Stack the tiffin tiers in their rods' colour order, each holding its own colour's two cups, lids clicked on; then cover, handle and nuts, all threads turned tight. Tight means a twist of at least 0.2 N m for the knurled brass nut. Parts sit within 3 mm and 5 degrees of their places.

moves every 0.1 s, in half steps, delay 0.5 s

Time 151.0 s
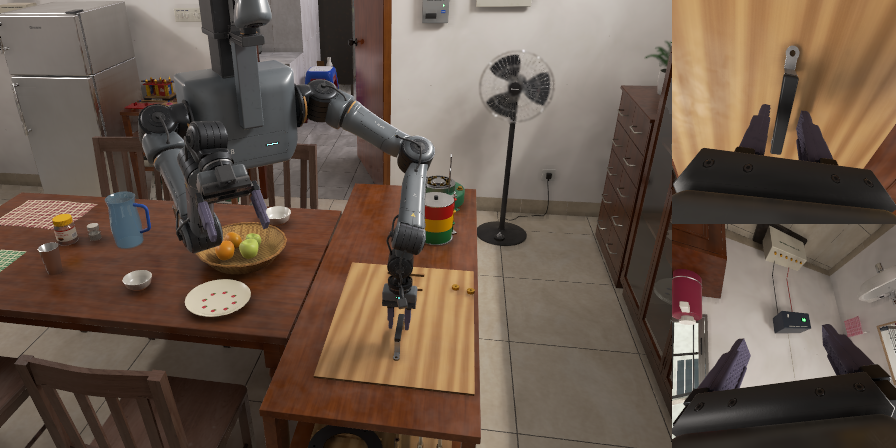C528 R451636496536562430589500546094e408678578 L537774599499600500402499519036e552663659

hold
hold
hold
L500474500
L500446500
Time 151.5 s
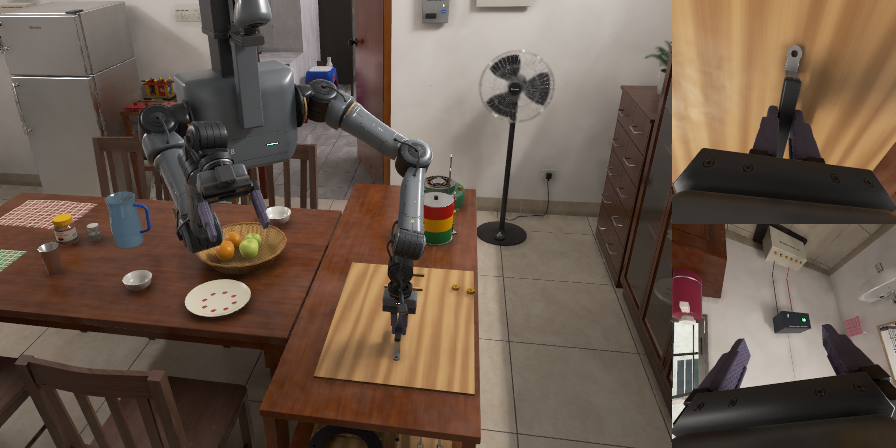C528 R451636496536562430589500546094e408678578 L537777599500600500402500519017e551665658

L503434502
L504436508502498501500
L508452532502488501500
L517468559500478500500
L526478584500470500500
L528476596500466500500
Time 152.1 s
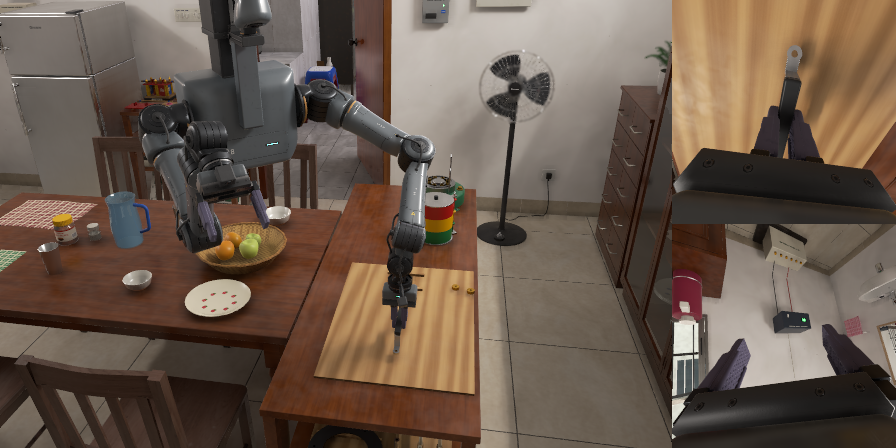C528 R451636496536562430589500546094e408678578 L537770599500600500402500519017e553662659

L530474598500464500500
L529476599502462501500e520466595
L529476599502462501500e514460595
L530474598500464500500
L530474600500464500500
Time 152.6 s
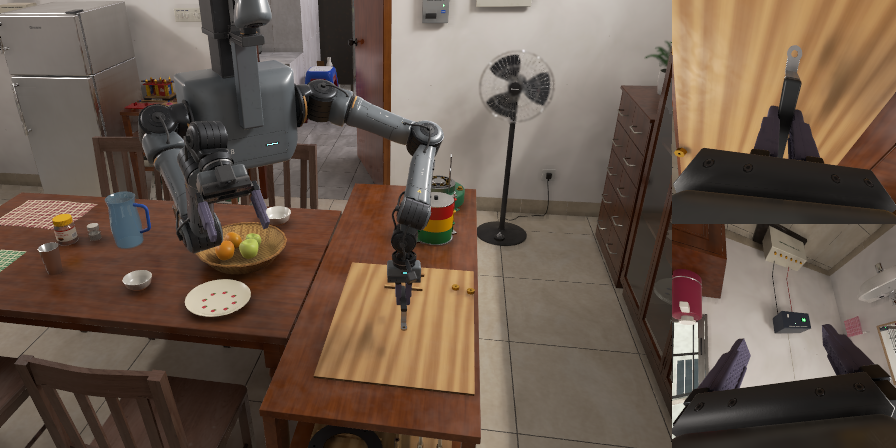C528 R451636496536562430589500546094e408678578 L541759613500600500400500501017e560656673

L530474600502464501500
L530474600502464501500
L530474598500462500500
L529476599500462500500
L529476599500464500500
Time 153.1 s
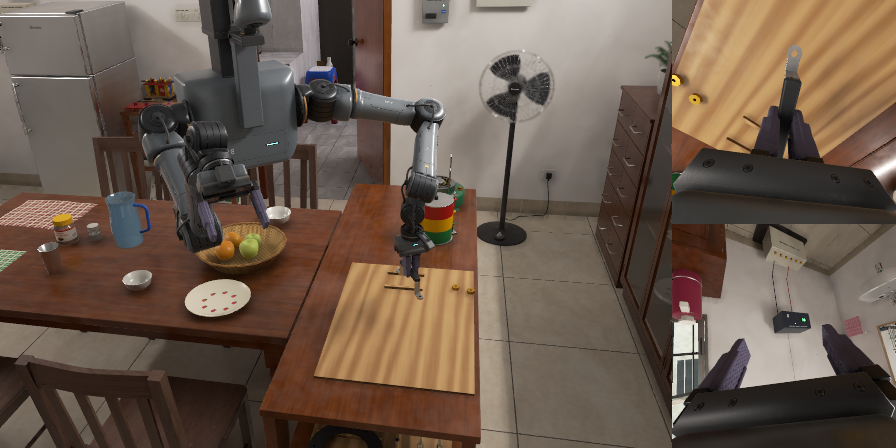C528 R451636496536562430589500546094e408678578 L550752641500600499406500466017e565646700

L530474600500464500500
L530474600500464500500
L530474600500464500500e452454567
L529474599502462501500e449458564
L530474598500462500500e448462556
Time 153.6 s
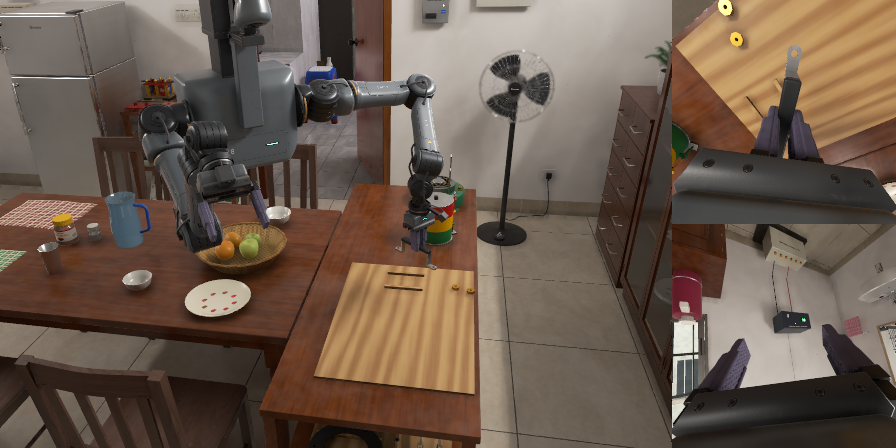C528 R451636496536562430589500546094e408678578 L558745668500600500424500435017e561633726

L532474599500464500500
L530476600500464500500
L530474600500464500500
L529474599500464500500
L530474598500464500500e456480529
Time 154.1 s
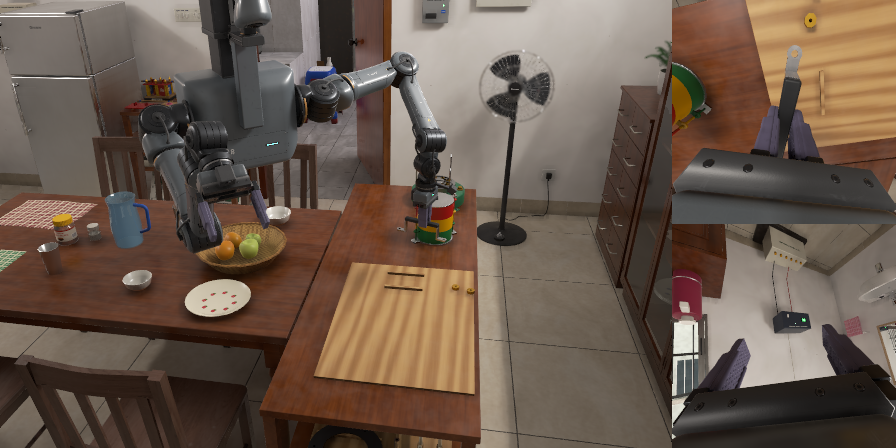C528 R451636496536562430589500546094e408678578 L566737695500600500451499413017e549619746

L532474599503462500500e462488526
L530474600503462500500
L530474598500464500500
L529474599500464500500
L530474598500464500500
